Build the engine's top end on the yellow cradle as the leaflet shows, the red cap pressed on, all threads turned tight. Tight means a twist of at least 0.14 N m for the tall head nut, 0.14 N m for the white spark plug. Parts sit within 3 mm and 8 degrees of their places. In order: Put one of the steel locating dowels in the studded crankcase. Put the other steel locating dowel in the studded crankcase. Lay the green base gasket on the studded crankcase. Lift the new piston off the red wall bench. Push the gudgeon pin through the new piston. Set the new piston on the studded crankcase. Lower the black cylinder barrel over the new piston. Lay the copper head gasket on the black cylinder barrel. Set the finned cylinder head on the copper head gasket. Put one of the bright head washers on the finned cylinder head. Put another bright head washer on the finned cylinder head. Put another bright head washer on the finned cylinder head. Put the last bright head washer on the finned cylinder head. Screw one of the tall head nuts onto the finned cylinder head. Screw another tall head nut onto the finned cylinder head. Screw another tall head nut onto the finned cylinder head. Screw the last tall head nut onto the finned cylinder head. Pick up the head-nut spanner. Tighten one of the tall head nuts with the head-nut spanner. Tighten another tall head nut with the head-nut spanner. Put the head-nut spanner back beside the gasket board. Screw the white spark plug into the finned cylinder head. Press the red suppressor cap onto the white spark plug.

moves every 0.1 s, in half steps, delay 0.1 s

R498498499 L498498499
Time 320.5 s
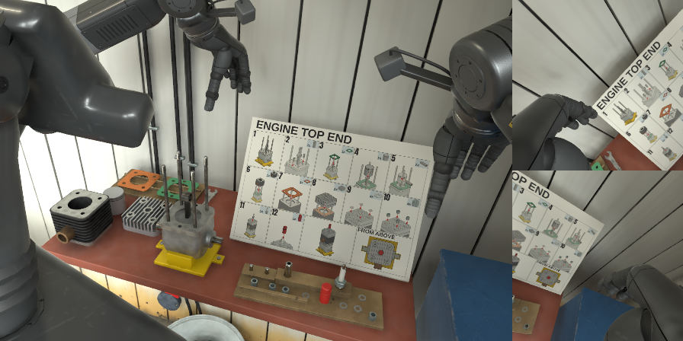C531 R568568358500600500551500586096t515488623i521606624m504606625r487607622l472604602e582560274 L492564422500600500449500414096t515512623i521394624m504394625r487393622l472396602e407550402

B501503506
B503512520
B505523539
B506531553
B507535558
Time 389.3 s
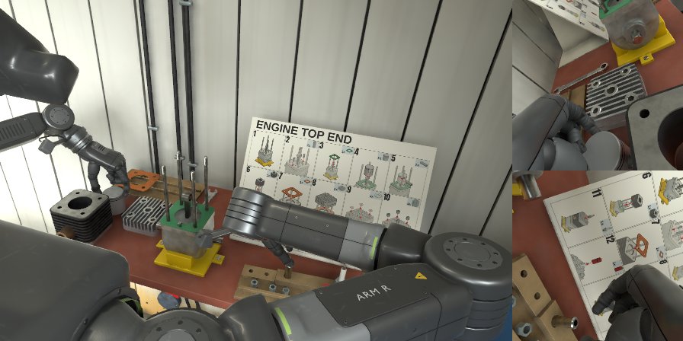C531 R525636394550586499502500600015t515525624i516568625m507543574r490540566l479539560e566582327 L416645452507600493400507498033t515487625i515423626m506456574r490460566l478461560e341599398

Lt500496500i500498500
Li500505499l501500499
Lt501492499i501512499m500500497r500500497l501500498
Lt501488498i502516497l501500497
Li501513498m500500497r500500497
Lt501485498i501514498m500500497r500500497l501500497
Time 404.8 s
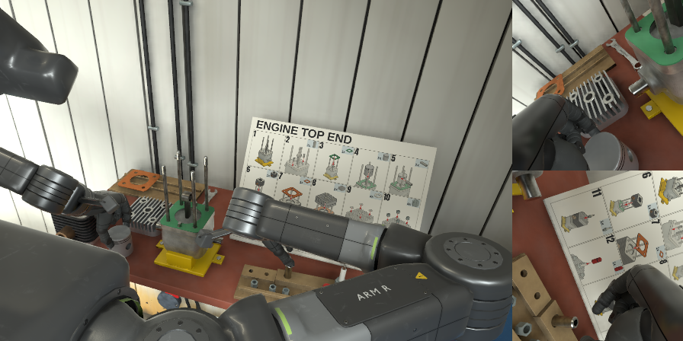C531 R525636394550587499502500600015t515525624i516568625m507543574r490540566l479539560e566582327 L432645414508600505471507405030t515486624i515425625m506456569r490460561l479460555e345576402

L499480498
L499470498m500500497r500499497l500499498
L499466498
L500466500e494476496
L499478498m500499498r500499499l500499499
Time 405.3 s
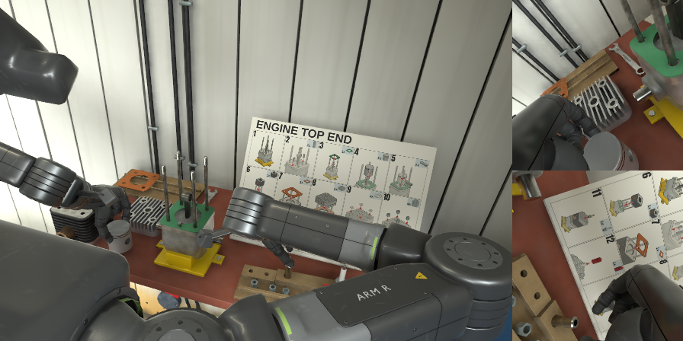C531 R525636394550587499502500600015t515525624i516568625m507543574r490540566l479539560e566582327 L432640414508600505471507405030t515486624i515425626m506456565r490459557l479459552e345573401

L499490498
hold
Lr499499499
L499496498
L502486499
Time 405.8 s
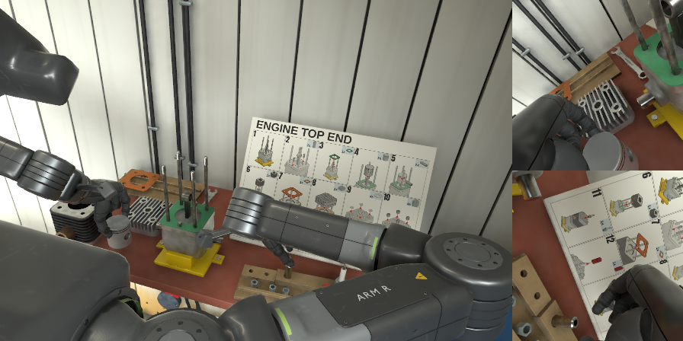C531 R525636394550587499502500600015t515525624i516568625m507543574r490540566l479539560e566582327 L432637414508600505471507405031t515486624i515425626m506455563r490458556l478458551e345571400

L506474500499498498500
L513452502499496498500
L518432502500494500500
L525410504500494500500e525444500
L527400505500492500500e528436495
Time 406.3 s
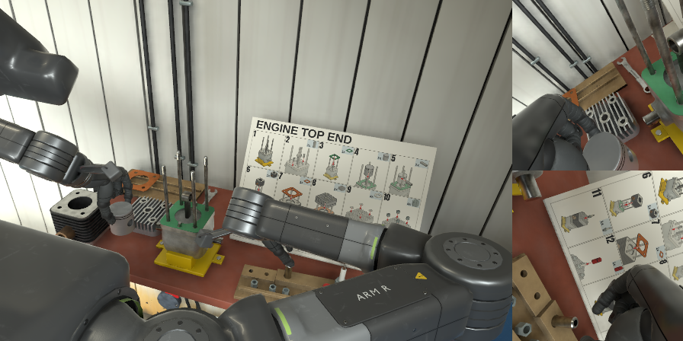C531 R525636394550586499502500600015t515525624i516568625m507543574r490540566l479539560e566582327 L435626415509599505474507404031t515486624i515425626m506455563r490457556l478458551e346567400

L529394505500492500500e532438493
L529394505500492500500e529444492
L530390507500492500500e532442489
L529392505500492500500e534446488
L533396503500492500500e537450489
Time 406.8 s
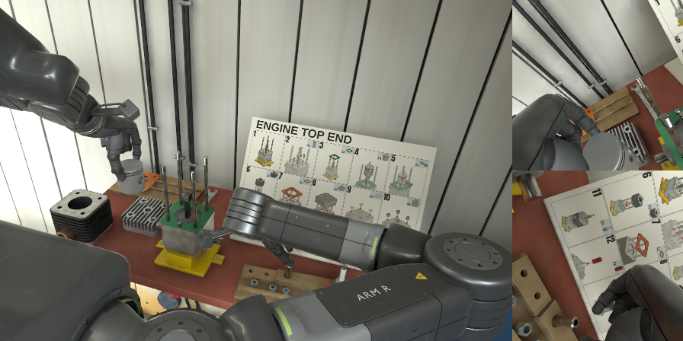C531 R526636394550587499502500600015t515525624i516568625m507543574r490540566l479539560e566582327 L443599417508600505481507402031t515486624i515425626m506455563r490457556l478458551e354551398

L537404502500492500500e545454491
L547424501500492500500e557458493
L560442496502492499500e568462495
L577470490501492497500e587472499
L586496487499492498500e596482501
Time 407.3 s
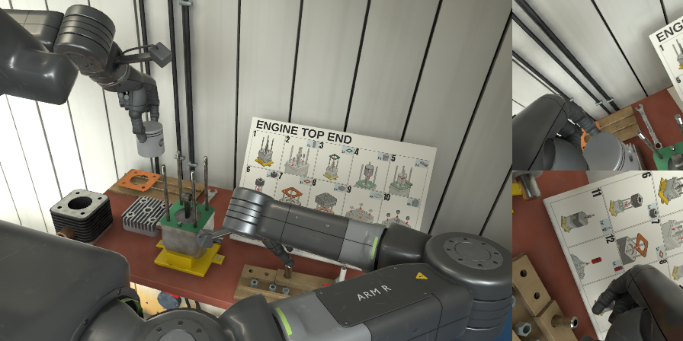C531 R526636394550586499502500600015t515525624i516568625m507543574r490540566l479539560e566582327 L456579417508599506489507401031t515486624i515425626m506455563r490457556l478458551e368539396

L576522488500494500500
L556540489502496499500
L527554493
L508562497499498498500
L497562499
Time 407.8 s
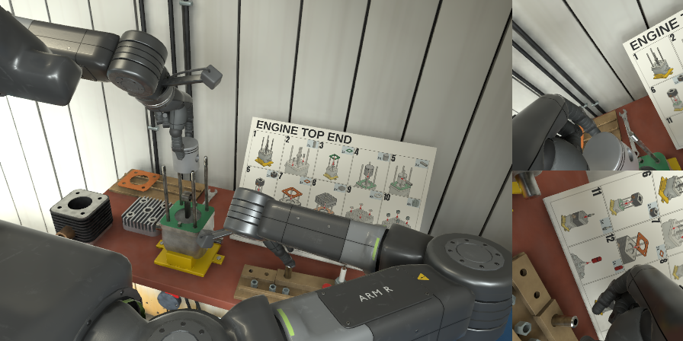C531 R526636394550587499502500600015t515525624i516568625m507543574r490540566l479539560e566582327 L471590415508599506493507400031t515486624i515425626m506455563r490457556l478458551e387540399

L497556499
L497540499t502486498e506512506
L497524499
L497508497
hold
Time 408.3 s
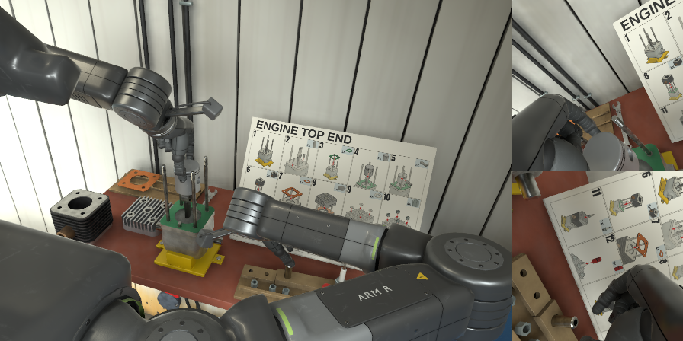C531 R526636394550587499502500600015t515525624i516568625m507543574r490540566l479539560e566582327 L471600415508599506493507400031t516486624i515425626m506455563r490457556l478458551e388543400

hold
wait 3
L496494499
hold
hold
L497498499
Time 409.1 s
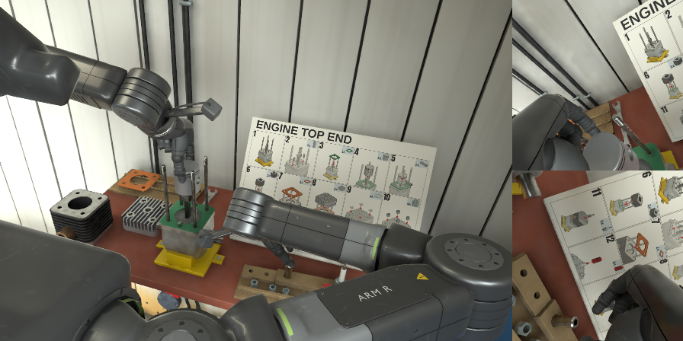C531 R526636394550587499502500600015t515525624i516568625m507543574r490540566l479539560e566582327 L471600415508599506493507400031t516486624i515425626m506455563r490457556l478458551e387543401

hold
L497502499
L497508499
L497516497501502502500
L497522497
L497528497
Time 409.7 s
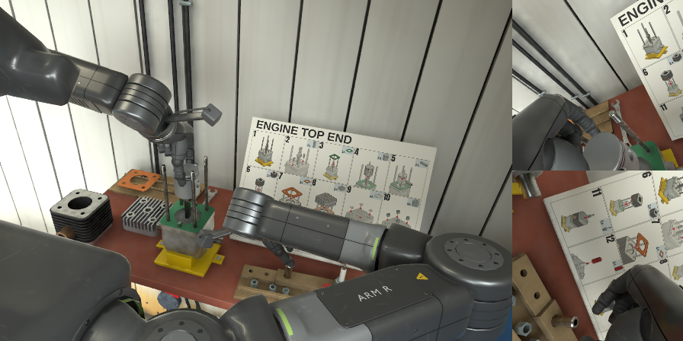C531 R526636394550587499502500600015t515525624i516568625m507543574r490540566l479539560e566582327 L471603415507600506492507401031t516486624i515425626m506455563r490457556l478458551e388545401

L497534499
L497532499
L497526499t500486499
L497514499
L497504499
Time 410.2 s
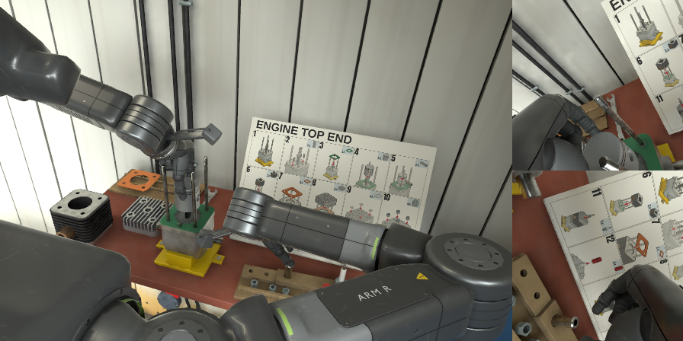C531 R526636394550587499502500600015t515525624i516568625m507543574r490540566l479539560e566582327 L471611415507600506492507401031t516486624i515425626m506455563r490457556l478458551e389548403

hold
hold
R498500501500510500500
R498502501500518500500
R497504503500524500500
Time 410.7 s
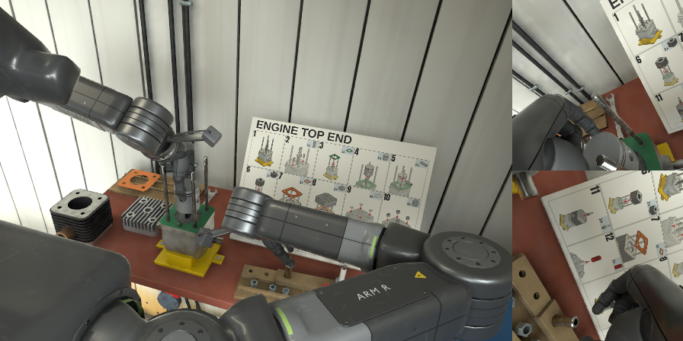C531 R526637394550587496507500600015t515525624i516568625m507543574r490540566l479539560e566582328 L471611415507600506492507401031t516486625i515425626m506455563r490457556l478458551e389549403

R497504503500526500500
R497504503500524500500
R499502503500522500500
R498500501500514500500
hold
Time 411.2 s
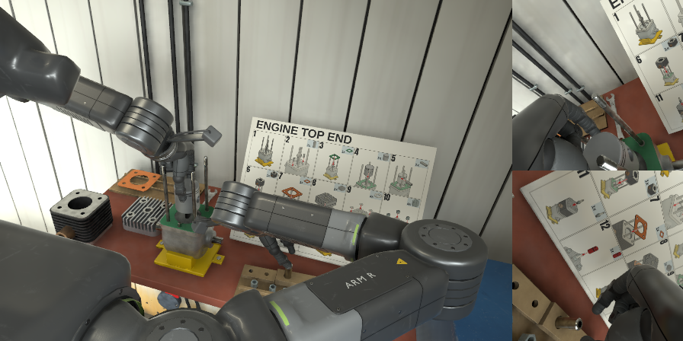C531 R526638395547587486527501596015t515525624i516568625m507543574r490540566l479539560e562584335 L471611415507600506492507401031t516486625i515425626m506455563r490457556l478458551e389549403

hold
R499508498
R499518498499500498500
R499524498
R497524499
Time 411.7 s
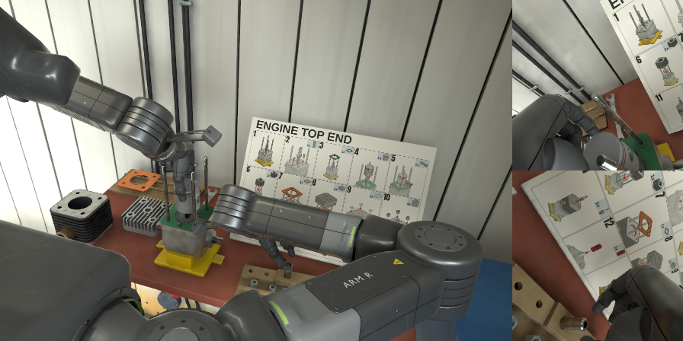C531 R526642395548586485528501596015t515525624i516568625m507543574r490540566l479539560e562586336 L471611415507600506492507401031t516486625i515425626m506455563r490457556l478458551e389549403

R497520499
R497514499
hold
hold
hold
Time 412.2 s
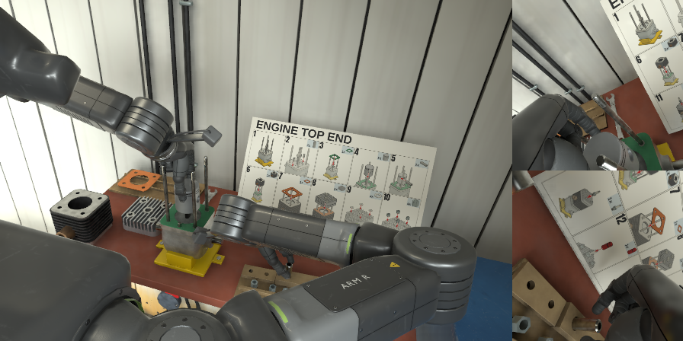C531 R526645395548587485528501596015t515525624i516568625m507543574r490540566l479539560e561587337 L471611415507600506492507401031t516486625i515425626m506455563r490457556l478458551e389549403

Rt500505500i500495500
hold
Rt500505500i500495500
Rt500504500i500494500
Rt500504500i500495500
Rt500504500i501494500
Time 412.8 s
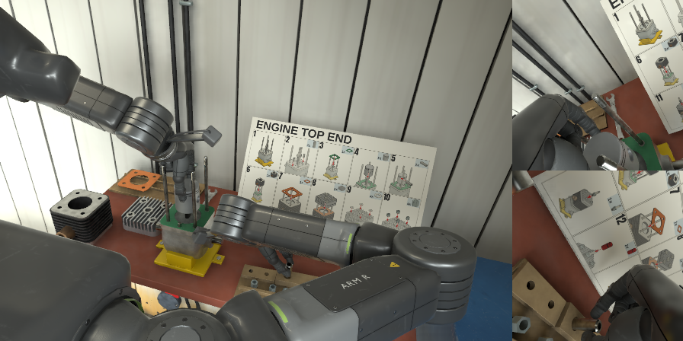C531 R526645395548587485528501596006t515532624i516561626m507543574r490540566l479539560e561587337 L471611415507600506492507401031t516486625i515425626m506455563r490457556l478458551e389549403

Rt500502500
Rt501508497i502490496m500500499r500500499l500500499
Rt502518493i503482492m500500497r500500497l501500497
Rt502525489i504476488
Rm500500497r500500497l501501497
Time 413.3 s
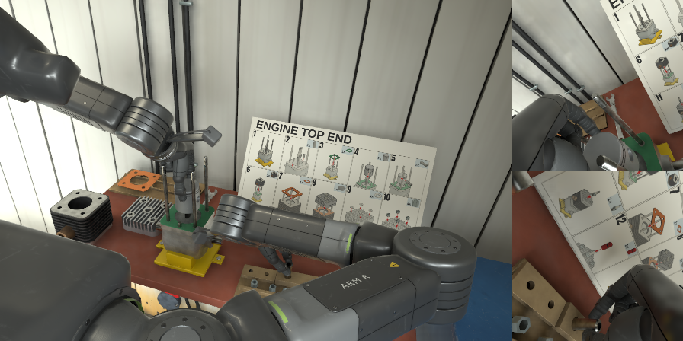C531 R526645395548587485528501596002t515534624i517557625m507543572r490540564l479539558e561587337 L471611415507600506492507401031t516486625i515425626m506455563r490457556l478458551e389549403

Rt503524491m500500497r500500497l501501497
Rt503523491m500500497r500500497
Rm500500497r500500497l500500498
Rm500500497r500500497l500500498
hold
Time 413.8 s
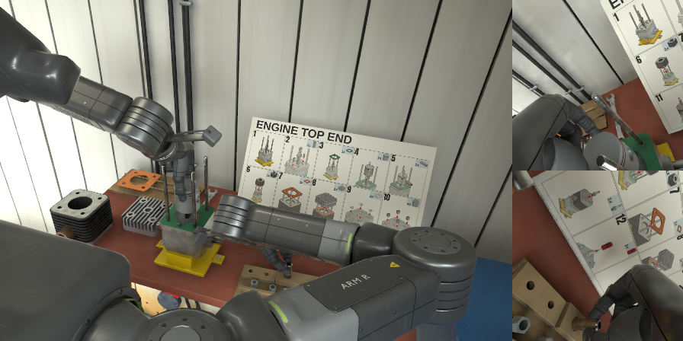C531 R526645395548587485528501596001t515534624i517557625m507544568r490540560l479540554e561587337 L471611415507600506492507401031t516486625i515425626m506455563r490457556l478458551e389549403

Rm500500497r500501498l500501498
hold
R495498498
Rm500501498r499501499l500501499e499494503
hold
R497496499
Rt504524491r500501499
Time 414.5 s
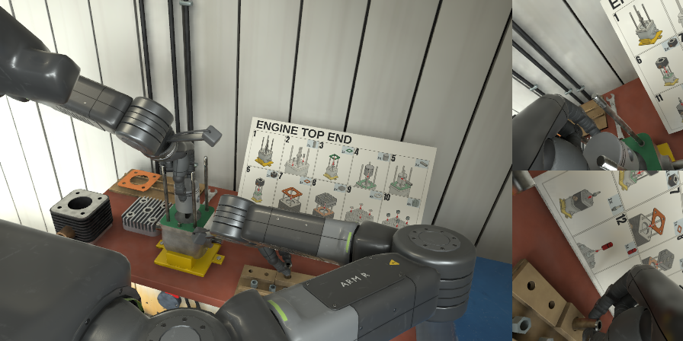C531 R525645395548587485528501596002t515534624i517557625m507545563r490541557l478541551e561587337 L471611415507600506492507401031t516486625i515425626m506455563r490457556l478458551e389549403

hold
R498492501
R497488499
R497486499
R497484499
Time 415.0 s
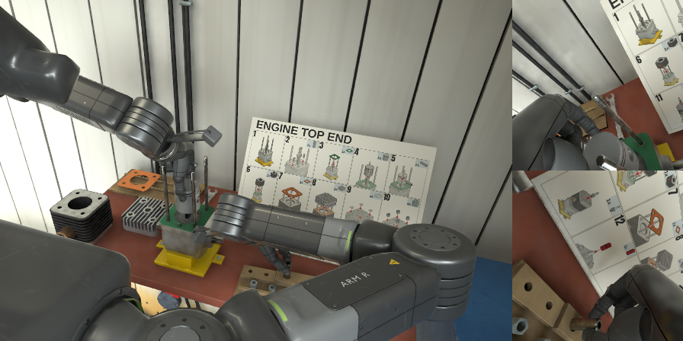C531 R525644395548587485528501596002t516534624i517557625m507545563r490542556l478541551e561586337 L471611415507600506492507401031t516486625i515425626m506455563r490457556l478458551e389549403

R497478499
R497476499
R497478499
R499484498
hold
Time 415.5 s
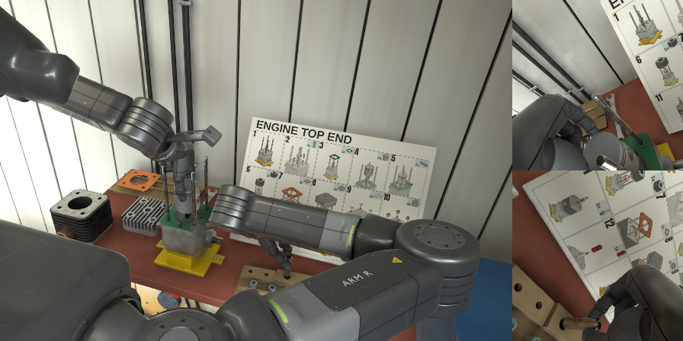C531 R525640395548587485528501596002t516534624i517557625m507545563r490542556l478541551e561584337 L471611415507600506492507401031t516486625i515425626m506455563r490457556l478458551e389549403

hold
R497498499
hold
R496496499501500504500
R490490501504500511500
R487484505507500521500
R481480507510500528500
